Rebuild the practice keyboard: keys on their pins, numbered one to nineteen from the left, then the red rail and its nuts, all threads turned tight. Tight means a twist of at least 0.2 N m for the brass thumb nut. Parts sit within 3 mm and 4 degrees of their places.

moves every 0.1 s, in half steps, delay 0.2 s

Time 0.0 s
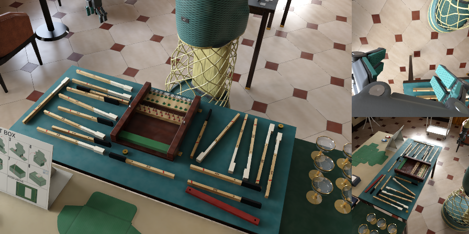C548 R387764695500600500574500432112e473621688

hold
B500500503
B500500509
B500500518
B500500528
R502500496 B500500537
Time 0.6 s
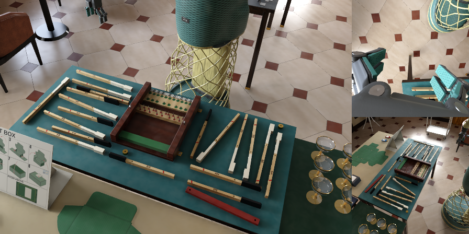C548 R388764692500600500575500434112e473621687

B500500545
B500500553
R500498498 B500500560
B500500567
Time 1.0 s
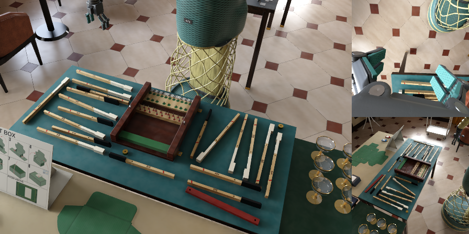C548 R393765672500600500582500443112e478621678

B500500571
R502500498 B500500575
B500500578
B500500581
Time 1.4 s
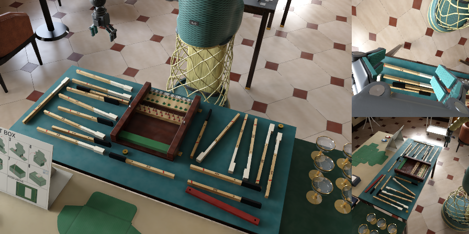C548 R410764635500600501593500464112e493622660

B500500581
B500500582
B500500580
B500500577
